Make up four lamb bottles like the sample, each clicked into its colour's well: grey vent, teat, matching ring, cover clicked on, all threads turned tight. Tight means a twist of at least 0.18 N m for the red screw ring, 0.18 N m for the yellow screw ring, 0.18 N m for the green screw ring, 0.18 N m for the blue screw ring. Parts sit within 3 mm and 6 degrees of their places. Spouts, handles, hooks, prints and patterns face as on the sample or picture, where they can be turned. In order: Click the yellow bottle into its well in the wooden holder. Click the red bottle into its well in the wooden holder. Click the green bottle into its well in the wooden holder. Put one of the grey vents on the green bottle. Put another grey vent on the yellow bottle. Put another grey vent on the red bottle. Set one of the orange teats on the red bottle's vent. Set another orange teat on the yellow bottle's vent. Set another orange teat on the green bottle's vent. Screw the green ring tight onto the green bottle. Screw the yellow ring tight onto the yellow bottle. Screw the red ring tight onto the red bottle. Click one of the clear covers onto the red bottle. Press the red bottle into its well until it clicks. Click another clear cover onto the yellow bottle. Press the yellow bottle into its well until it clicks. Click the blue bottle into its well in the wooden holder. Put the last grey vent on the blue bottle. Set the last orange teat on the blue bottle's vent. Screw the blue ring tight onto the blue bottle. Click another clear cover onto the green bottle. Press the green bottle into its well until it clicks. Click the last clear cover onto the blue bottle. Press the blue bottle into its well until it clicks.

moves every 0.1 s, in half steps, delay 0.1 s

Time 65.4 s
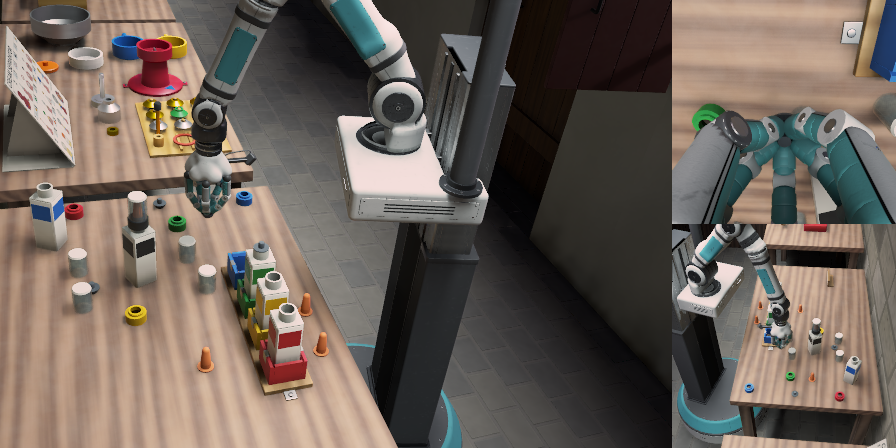C534 R458737600499600501445500417008t500487647i513496647m508510647r493509648l489497647e505584604

R534462389
R534462387
R536464389
R540462391
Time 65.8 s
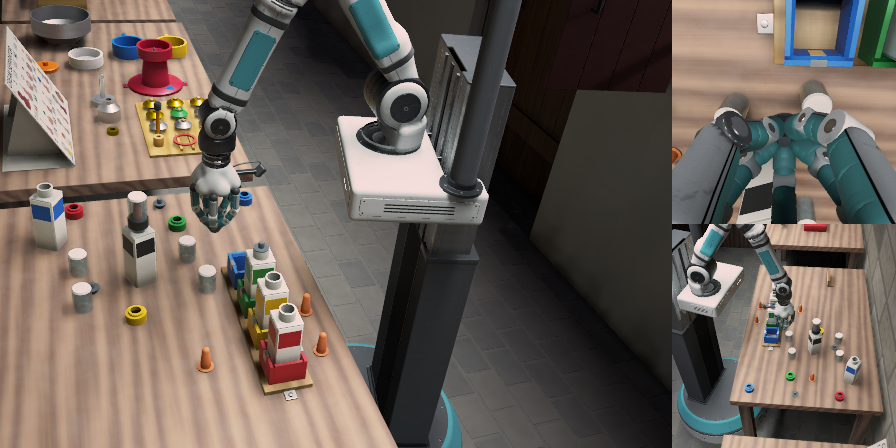C534 R465729575499600501445500416008t500487647i513496647m508510647r493509648l489497647e515580594

R553462398
R565462405
R576464412
R584464418
